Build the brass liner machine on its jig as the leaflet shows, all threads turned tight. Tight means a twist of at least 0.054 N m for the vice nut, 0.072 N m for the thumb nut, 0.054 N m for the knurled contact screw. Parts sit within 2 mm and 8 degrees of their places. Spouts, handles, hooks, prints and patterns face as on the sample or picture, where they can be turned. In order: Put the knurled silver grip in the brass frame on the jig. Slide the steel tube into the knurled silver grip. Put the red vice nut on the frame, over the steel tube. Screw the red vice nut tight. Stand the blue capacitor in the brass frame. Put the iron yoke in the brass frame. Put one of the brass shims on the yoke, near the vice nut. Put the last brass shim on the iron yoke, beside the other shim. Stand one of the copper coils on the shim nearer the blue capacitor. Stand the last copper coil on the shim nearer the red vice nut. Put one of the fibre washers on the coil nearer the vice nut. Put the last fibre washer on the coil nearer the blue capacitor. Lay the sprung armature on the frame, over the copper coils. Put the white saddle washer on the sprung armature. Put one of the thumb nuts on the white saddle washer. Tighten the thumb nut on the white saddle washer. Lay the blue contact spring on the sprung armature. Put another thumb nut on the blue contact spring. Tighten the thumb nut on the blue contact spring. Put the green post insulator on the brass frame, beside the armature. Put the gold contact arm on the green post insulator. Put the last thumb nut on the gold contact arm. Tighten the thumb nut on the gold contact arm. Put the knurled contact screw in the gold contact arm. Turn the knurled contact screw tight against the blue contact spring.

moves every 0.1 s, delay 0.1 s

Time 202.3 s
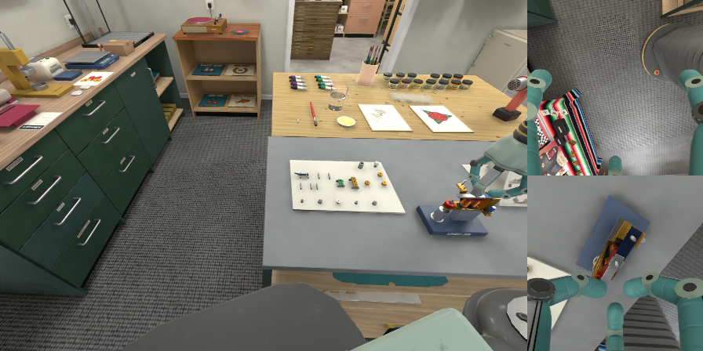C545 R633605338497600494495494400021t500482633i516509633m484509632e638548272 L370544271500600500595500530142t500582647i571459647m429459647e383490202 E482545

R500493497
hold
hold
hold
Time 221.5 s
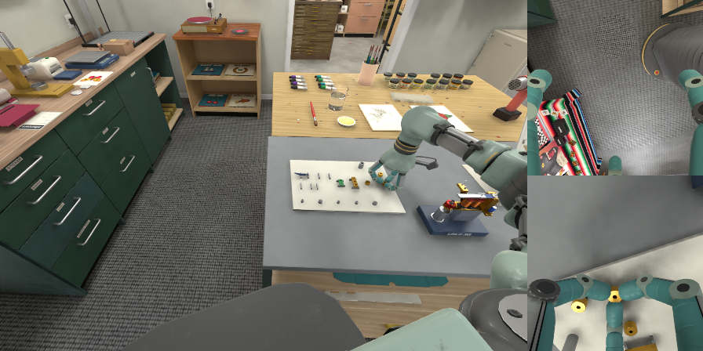C545 R601640377500600500421500439011t500486632i512506632m488506632e618573308 L370544271500600500595500530142t500582647i571459647m429459647e384490201 E482545

R500487499m503498498
R501475498
R510460494500495500500
R522454488500488500500
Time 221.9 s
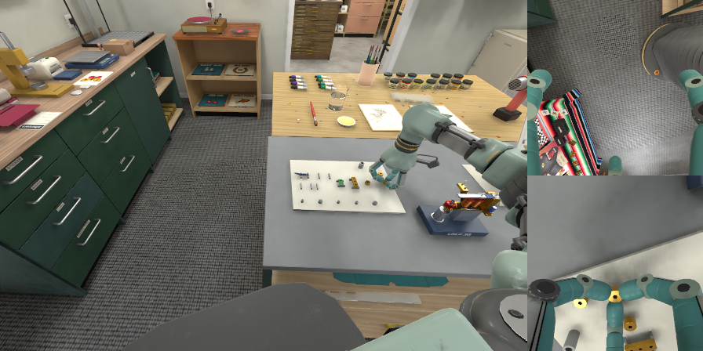C545 R601637377500600500421500439011t500486632i512506632m488507632e618572308 L370544271500600500595500530142t500582647i571459647m429459647e384490201 E482545

R535452483500481500500
R543454480500476500500
R547457478500474500500
R548458477500473500500
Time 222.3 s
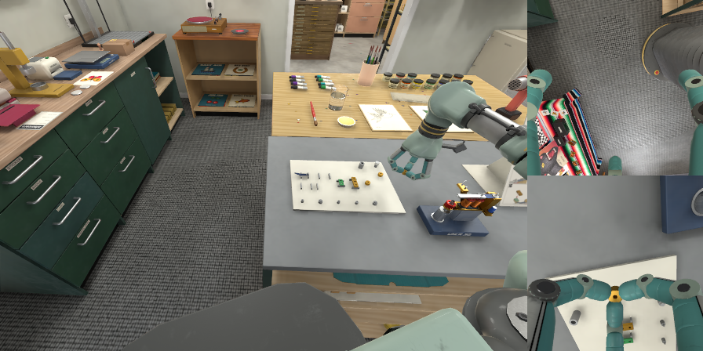C545 R611622372500600501433500426011t500486632i512506632m488507632e624565302 L370544271500600500595500530142t500582647i571459647m429459647e384490201 E482545

R547460475500473500500
R545463470500473500500
R542469461500473500500
R539474453500473500500
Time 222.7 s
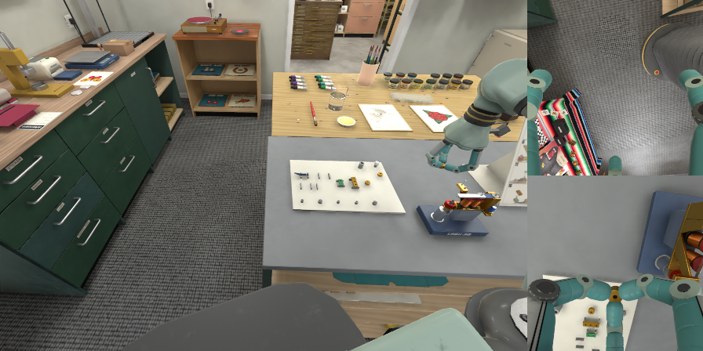C545 R628608364500600501461500408011t500486632i512506632m488507632e630559293 L370544271500600500595500530142t500582647i571459647m429459647e384490202 E482545

R536477448500473500500
R534480448500474500500
R529491456500478500500
R523503468500482500500
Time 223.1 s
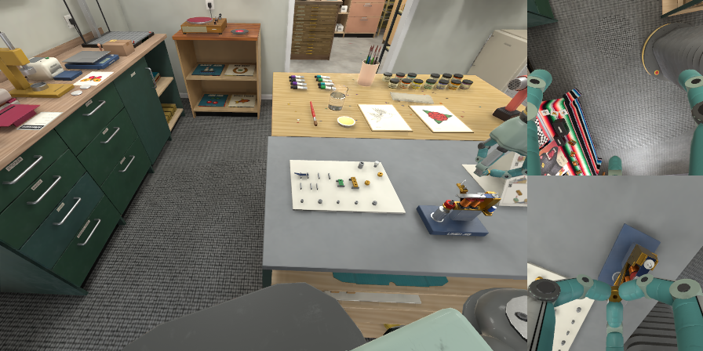C545 R642599345500600501495501400011t500486632i512506632m488507632e637548273 L370544271500600500595500530142t500582647i571459647m429459647e383490202 E482545

R513514484500489500500
R506516495
R501512501
hold
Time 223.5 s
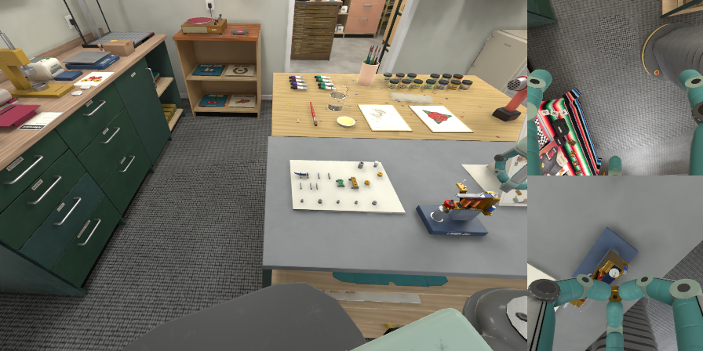C545 R647603340499600501508501400011t500486632i512506632m488507632e638546270 L370544271500600500595500530142t500582647i571459647m429459647e383490202 E482545

hold
hold
hold
hold
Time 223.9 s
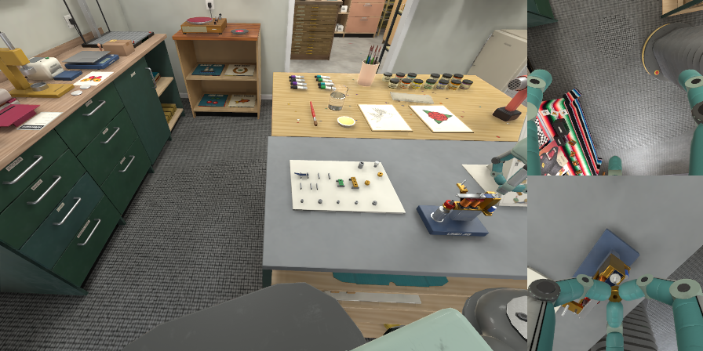C545 R647605340500600501508501400011t500486632i512506632m488507632e638547270 L370544271500600500595500530142t500582647i571459647m429459647e384490202 E482545

R499500499
R500502499
R500504499
R500505499
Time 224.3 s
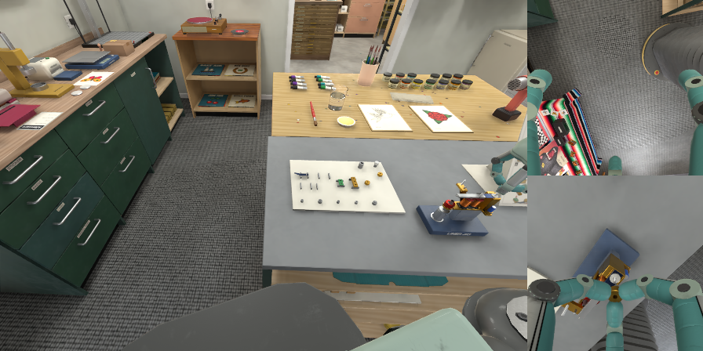C545 R647605340500600501508501400011t500486632i512506632m488507632e638547270 L370544271500600500595500530142t500582647i571459647m429459647e384490202 E482545

R499506499501500501500
R499506499
R500505498
R500505498
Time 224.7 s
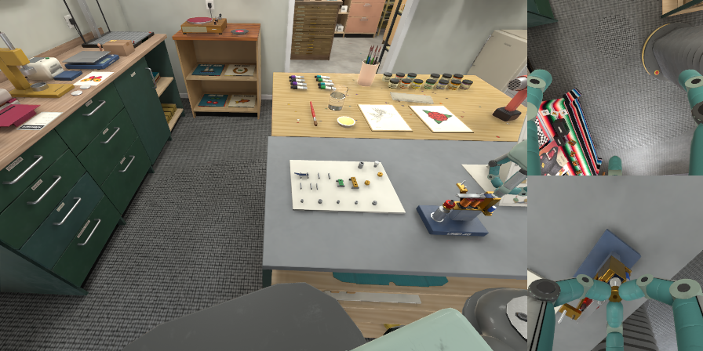C545 R647608340499600501508501400011t500486632i512506632m488507632e638547270 L370544271500600500595500530142t500582647i571459647m429459647e384490202 E482545

R500505498
R499505499
R499503499
R499498498t500504498i497498499m503499500
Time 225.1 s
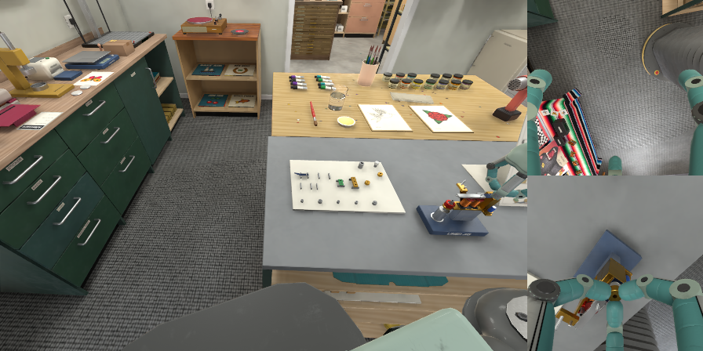C545 R647610340499600502508502400011t500486632i512506631m488506631e638547270 L370544271500600500595500530142t500582647i571459647m429459647e384490202 E482545

hold
hold
hold
hold
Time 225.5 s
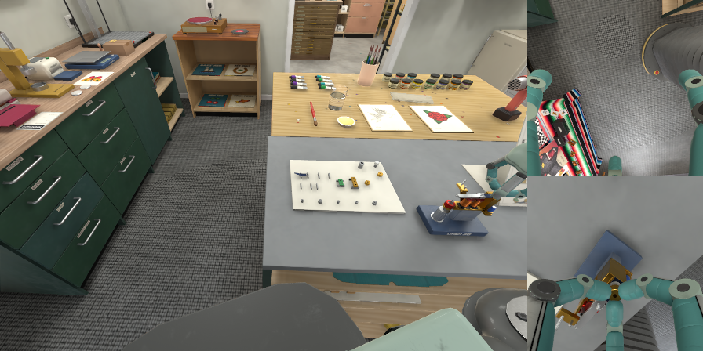C545 R647610340499600501508502400011t500487632i512506632m488506632e638547270 L370544271500600500595500530142t500582647i571459647m429459647e384490202 E482545

hold
R500499498499522500500
R500499498499545500500
R499499498498564500500
R499499498499568499500
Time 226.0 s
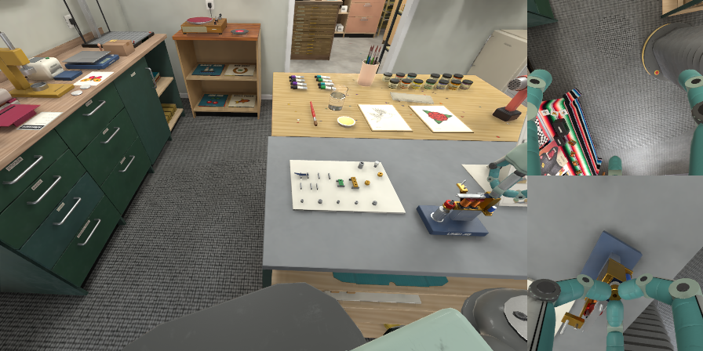C545 R647609340499600501477501403010t500487632i512505632m489507632e638546270 L370544271500600500595500530142t500582647i571459647m429459647e384490202 E482545

R499499498499569499500
R499499498499569499500
R499499498499570500500e499498502
R499499498500570500500
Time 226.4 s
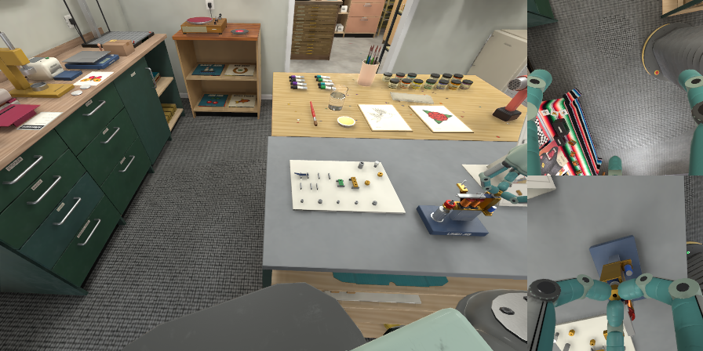C545 R647609340500600500419500441010t500487632i512505632m489507632e638544270 L370544271500600500595500530142t500582647i571459647m429459647e384490202 E482545

R499499498500569500500
R499499498500569499500i496500498m502497498
R499499498500569500500
R499499498500569500500
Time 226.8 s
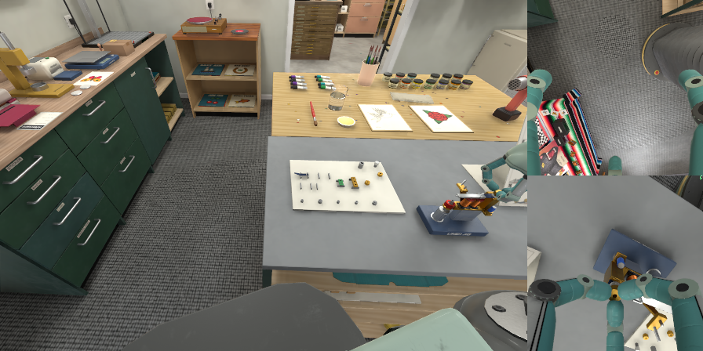C545 R647609340500600500402500520010t500487632i511506632m488507632e637542271 L370544271500600500595500530142t500582647i571459647m429459647e384490202 E482545

R499499498500569500500
R499499499500569500500
R499499499500569499500e498493503
R499499499500569499500
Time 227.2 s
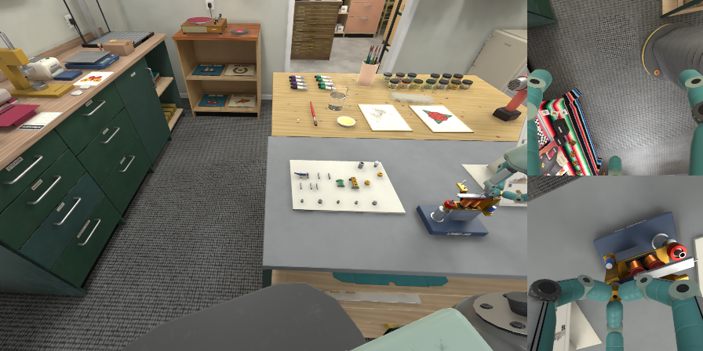C545 R647610340500600500448500586010t500487632i511506632m488507632e637539271 L370544271500600500595500530142t500582647i571459647m429459647e384490202 E482545

R500499499500569500500
R500499498501569500500
R500499498501569500500
R500499498500569500500
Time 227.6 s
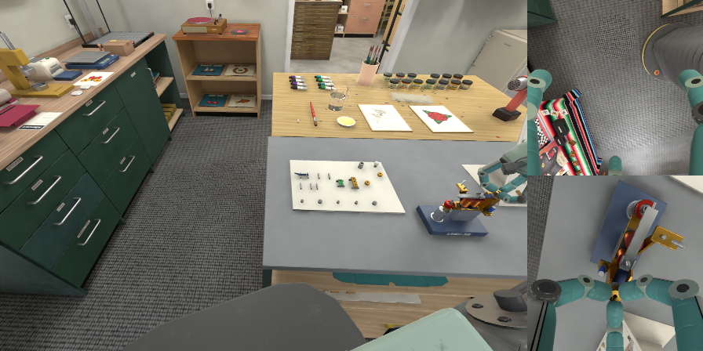C545 R647610340500600500528500596010t500488632i511506632m488507632e636536272 L370544271500600500595500530142t500582647i571459647m429459647e384490202 E482545

R500499498500569500500
R500499498500569500500e494486507
R500499498500569499500
R500499498500569500500
